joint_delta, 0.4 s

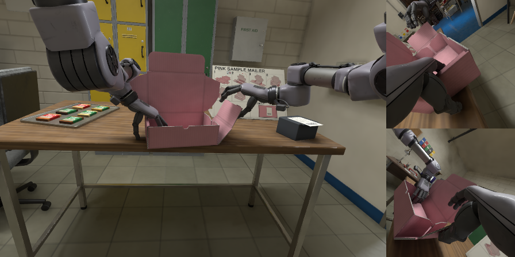R joints -7 27 97 105 -56 -90, 440 -205 934, 41 55 -73, 30 67 67, 69, tips 15 4 125, 24 88 126, 5 88 125, -14 88 121, -37 88 109. L joints 9 -9 81 30 -86 -86, 429 92 816, 1 -4 -100, -8 100 -4, 69, tips 15 -8 124, 24 -86 125, 5 -98 125, -14 -86 121, -36 -86 109. Torso joints 585. Base. Camera -268 18 1097, 94 -12 -33, -10 -99 6

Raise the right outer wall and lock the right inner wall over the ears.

R495429600344447623498t499503500i500499500r500500500l500500501 L495499484489508492496t502498501i500505500m500498501r500500500l500500500 T499 B500500500
